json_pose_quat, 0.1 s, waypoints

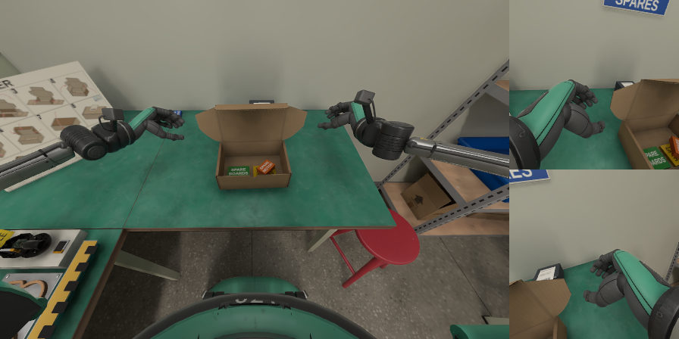R 580 -225 986, 57 53 -63, 79 -57 23, 40, tips 15 19 125, 21 74 125, 4 74 125, -13 75 122, -27 77 109. L 550 234 971, 32 -67 -67, -94 -17 -28, 40, tips 15 -19 125, 21 -74 126, 4 -74 126, -13 -75 122, -27 -77 109. Base. Head 0 46. Camera 125 0 1309, 62 0 -79, 0 -100 0
{"right": {"position": [0.580, -0.225, 0.986], "rotation": [0.096, -0.782, -0.452, -0.418], "gripper": 0.040, "thumb": [0.015, 0.019, 0.125], "index": [0.021, 0.074, 0.125], "middle": [0.004, 0.074, 0.125], "ring": [-0.013, 0.075, 0.122], "little": [-0.027, 0.077, 0.109]}, "left": {"position": [0.550, 0.234, 0.971], "rotation": [0.147, 0.663, -0.628, 0.379], "gripper": 0.040, "thumb": [0.015, -0.019, 0.125], "index": [0.021, -0.074, 0.126], "middle": [0.004, -0.074, 0.126], "ring": [-0.013, -0.075, 0.122], "little": [-0.027, -0.077, 0.109]}, "base": [0.000, 0.000, 0.000], "head": [0.000, 0.802]}

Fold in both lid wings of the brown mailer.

{"right": {"position": [0.599, -0.229, 0.982], "rotation": [0.209, -0.782, -0.436, -0.393], "thumb": [0.015, 0.020, 0.125]}, "left": {"position": [0.579, 0.237, 0.978], "rotation": [0.220, 0.741, -0.504, 0.386], "index": [0.022, -0.074, 0.126], "little": [-0.028, -0.078, 0.109]}, "base": [-0.001, -0.001, 0.000], "head": [0.005, 0.802]}
